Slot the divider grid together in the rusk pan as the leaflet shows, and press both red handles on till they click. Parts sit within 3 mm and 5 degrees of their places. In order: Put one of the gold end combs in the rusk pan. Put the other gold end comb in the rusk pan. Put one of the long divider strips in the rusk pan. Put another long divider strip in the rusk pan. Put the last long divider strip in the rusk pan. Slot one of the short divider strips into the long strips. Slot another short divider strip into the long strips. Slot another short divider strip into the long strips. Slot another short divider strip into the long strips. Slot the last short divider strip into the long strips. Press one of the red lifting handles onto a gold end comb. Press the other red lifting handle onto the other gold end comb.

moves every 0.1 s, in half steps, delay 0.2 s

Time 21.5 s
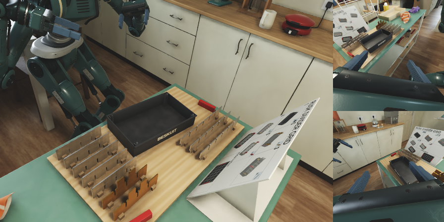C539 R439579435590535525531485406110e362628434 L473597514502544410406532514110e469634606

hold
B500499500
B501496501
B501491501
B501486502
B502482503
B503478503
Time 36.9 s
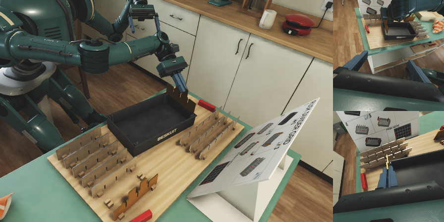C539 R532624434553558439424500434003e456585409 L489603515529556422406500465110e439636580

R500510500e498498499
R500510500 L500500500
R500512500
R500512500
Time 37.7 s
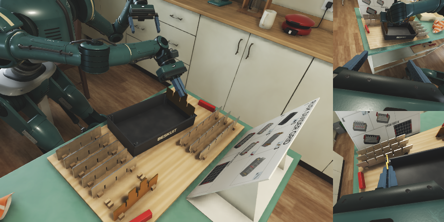C539 R532629434553559439424500434003e457586409 L489603515529556422406500465110e440636580

R500512500
R500512500
R500510500
R500510500
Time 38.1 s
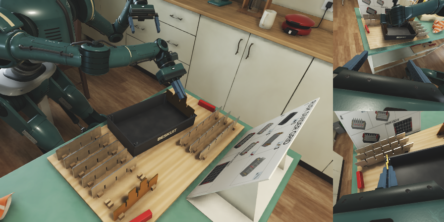C539 R532632434553559439424500434003e457587410 L489603515529556422406500465110e440636580

R500510500
R500510500
R501510498
R501512498
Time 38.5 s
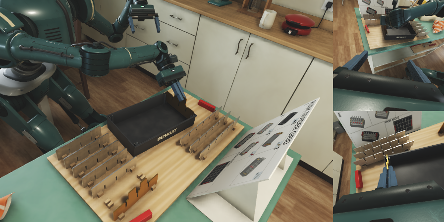C539 R532635434553559439424500434003e457588410 L489603515529556422406500465110e440636580

R501512498
R500512500
R501512498
R501512498
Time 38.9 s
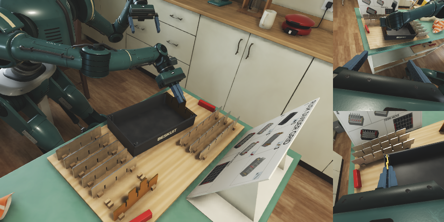C539 R532637434553559439425500434003e457590410 L489603515529556422406500465110e440636580

R501508498
hold
hold
R500500500
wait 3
R500500500500500500513
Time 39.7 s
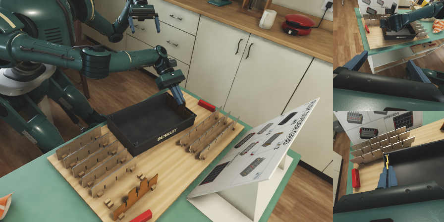C539 R532639434553559439425500434003e457591410 L489603515529556422406500465110e440636580

hold
hold
hold
R500492500
R501462498
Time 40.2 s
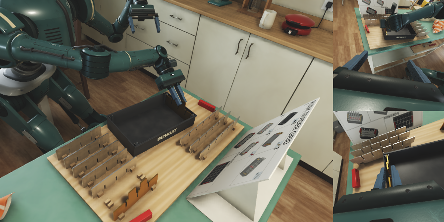C539 R532639434553559439425500434016e457591410 L489603515529556422406500465110e440636580

R499438490500494500508
R491440466500482500500
R487456442500472500500
R484476431501466498500
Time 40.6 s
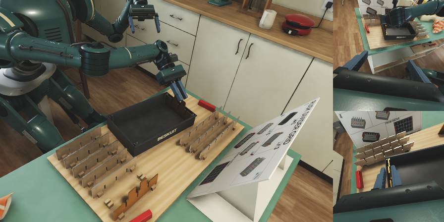C539 R532631433554559440426500433016e456587408 L489603515529556422406500465110e440636580

R482492430501464498500
R481502432500462500500
R481504432500462500500
R480506431500464500500
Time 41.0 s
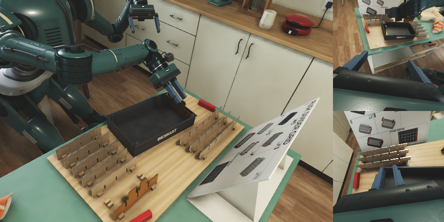C539 R528625419568558455444501417024e448581383 L489603515529556422406500465110e440636580

R480506431500464500500e421498415
R480506431500464500500e415496424
R478506432500464500500e415498436
R478506432500464500500
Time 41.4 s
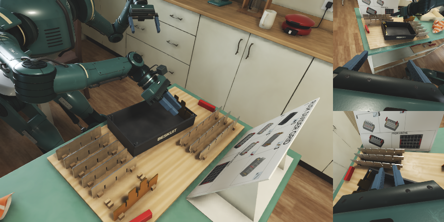C539 R524626404578558476470501405024e432581362 L489603515529556422406500465110e440636580

R476506433500464500500
R476506433500462500500
R478504437500464500500
R482502446500470500500e451482484
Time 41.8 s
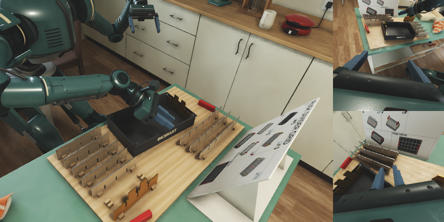C539 R520628391581558495493500400024e413581349 L489603515529556422406500465110e440636580

R484502454500474500500e466480491
R484502457500478500500e474490493
R484504457500478500500e472508492
R485504460498478499500e475528491
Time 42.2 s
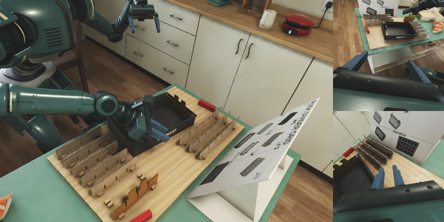C539 R515628377580558517520501402024e402578345 L489603515529556422406500465110e440636580

R484504462498476499500e479540492
R480504452500472500500e483544494 Le500498500
R475506442500466500500
R472506435500462500500
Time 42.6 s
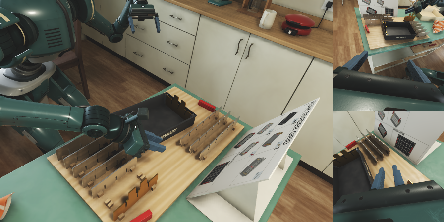C539 R512629369577558527534500406024e396583343 L489603515529556422406500465110e440636580

R472502435501462498500
R475504438499464497500
R476504440498468499500
R478504451500474500500
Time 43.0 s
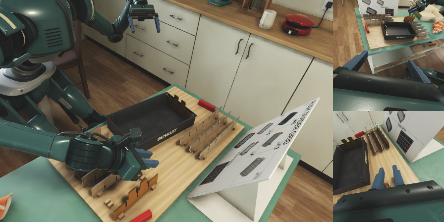C539 R506630354566558549559501419024e397590343 L489603515529556422406500465110e440636580

R483504463500478500500
R489502479
R497500493500496500500
R499500497
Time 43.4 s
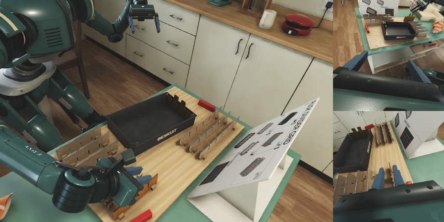C539 R501631343555557561575500434024e406592346 L489603515529556422406500465110e440636580

hold
hold
R500516500499500502500
R498536499499500502494
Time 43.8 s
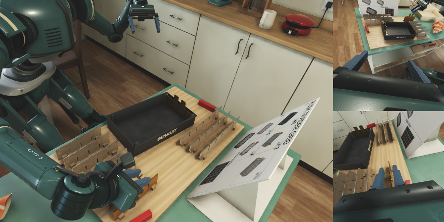C539 R501631342553557563576500435024e408592347 L489603515529556422406500465110e440636580

R500544500
R500538500
R500524500497500501500
hold
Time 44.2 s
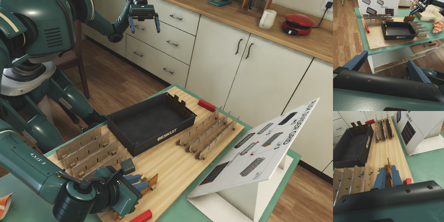C539 R501636342553558562576501435018e409595347 L489603515529556422406500465110e440636580

hold
R500500500500502500482
hold
hold
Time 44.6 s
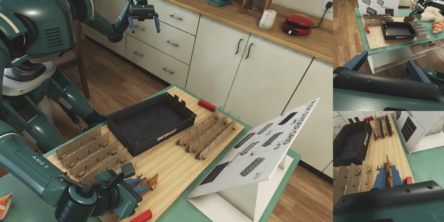C539 R501640342553558562576500435018e409596348 L489603515529556422406500465110e440636580

R500500500
hold
R500480500
R500450500
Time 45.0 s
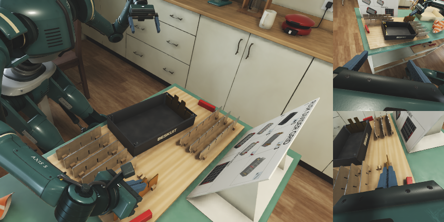C539 R501640342553558561576500434003e409596348 L489603515529556422406500465110e440636580

R499420502
R501402503
R498408511500510500500e465460485
R496426526500524500500e430468480
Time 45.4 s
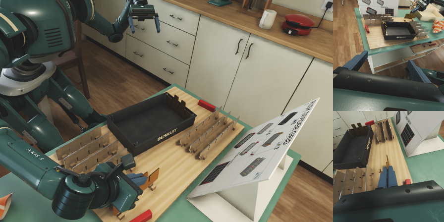C539 R501630342553558561575500434003e407592346 L489603515529556422406500465110e440636580

R491454534501534498500e417480479
R491478537503536499500
R492494540502538501500
R490498539500538500500
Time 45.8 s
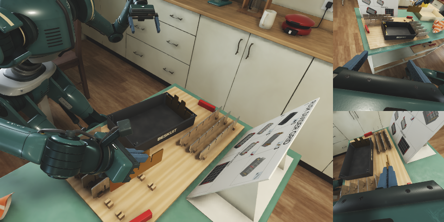C539 R500615346562559552564499423003e394585343 L489603515529556422406500465110e440636580

R487500539500536500500
R488500538500536500500
R490500539500538500500
R489500540502538501500
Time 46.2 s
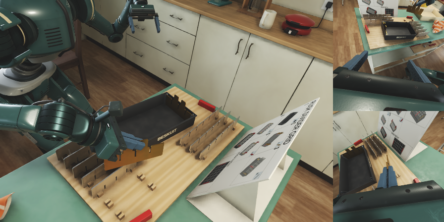C539 R497614355575559532540499408003e381584341 L489603515529556422406500465110e440636580

R488500538503538499500
R488502535500538500500
R488502535500538500500
R487500536501538498500
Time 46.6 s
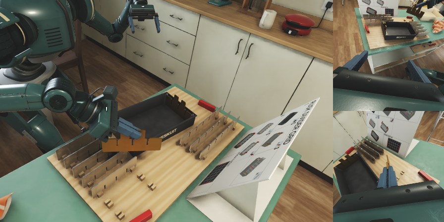C539 R495614363580558513516500401003e377584341 L489603515529556422406500465110e440636580

R487498536501538498500
R487498536500538500500
R487500536500538500500
R484502537500540500500e572482509
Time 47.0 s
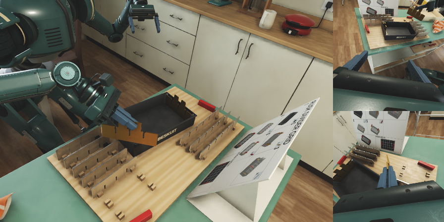C539 R492614371581558487484500401003e382584341 L489603515529556422406500465110e440636580

R484500537500540500500
R484498537500538500500
R483502539500538500500
R480506539500538500500
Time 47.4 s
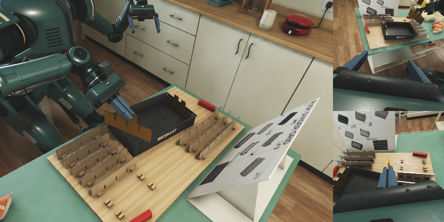C539 R488614380573557463456499410003e397580344 L489603515529556422406500465110e440636580

R481516538502536501500e587486545
R483528534502534501500e579484547
R490538524500524500500e558488539
R495546511500512500500e531492522
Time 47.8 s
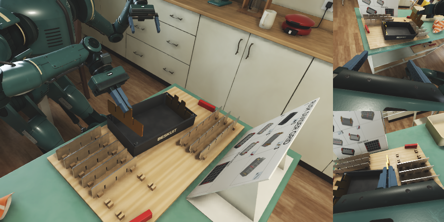C539 R484616388561557445433500426003e417578351 L489603515529556422406500465110e440636580

R496534502e513496510
R497514501500500500500
hold
hold
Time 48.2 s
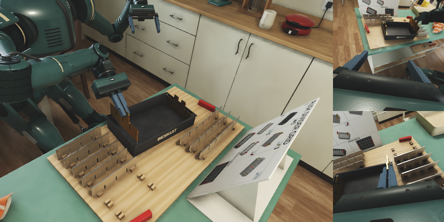C539 R482624391554557438424500434003e425576357 L489603515529556422406500465110e440636580

hold
R500500500
R500504500e502492504
R500508500e502490504
R500510500e502496501
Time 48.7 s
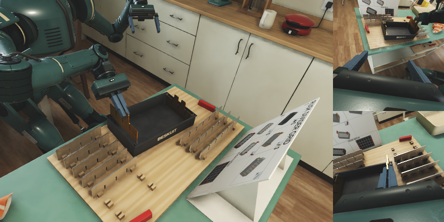C539 R482625391554557438425500434003e425576357 L489603515529556422406500465110e440636580

R500510500e504500505
R500512500e503500502
R500512500e504500505
R500512500
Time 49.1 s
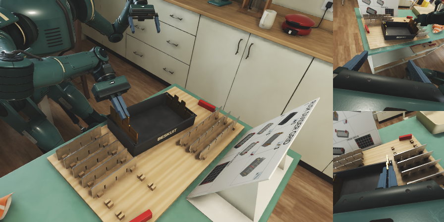C539 R482627391554557438425500434003e426575358 L489603515529556422406500465110e440636580

R500510500
R498510499
R500510500
R500510500
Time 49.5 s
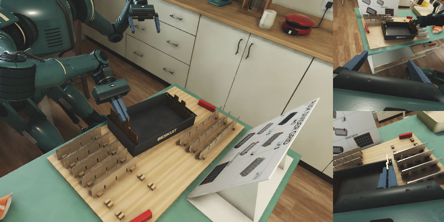C539 R482629391554557438425500434003e426575358 L489603515529556422406500465110e440636580

R500510500
R500512500
R500512500
R500510500
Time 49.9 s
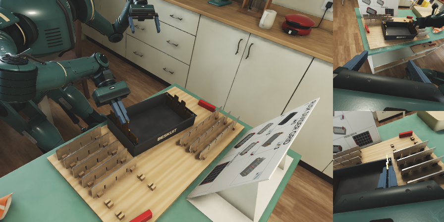C539 R482632391554557438425500434003e427577358 L489603515529556422406500465110e440636580

R500510500
R500512500
R500512500
R500510500
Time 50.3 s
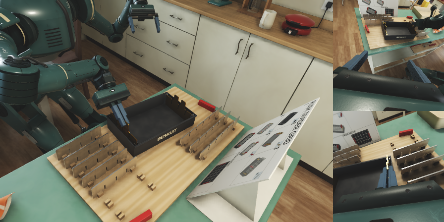C539 R482634391554557438425500434003e427578358 L489603515529556422406500465110e440636580

R500510500
R500510500
R500510500
R500510500
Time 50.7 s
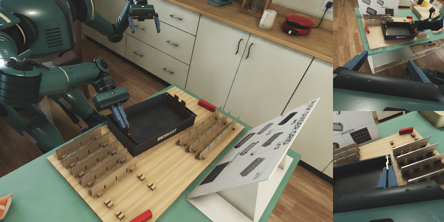C539 R482637391554557438425500434003e428580359 L489603515529556422406500465110e440636580

R500510500
hold
hold
R498502499498500499513
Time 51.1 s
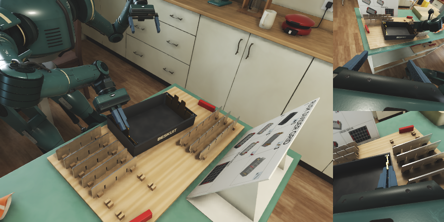C539 R482639391554558438425500434003e428581359 L489603515529556422406500465110e440636580

hold
R500502500
hold
hold
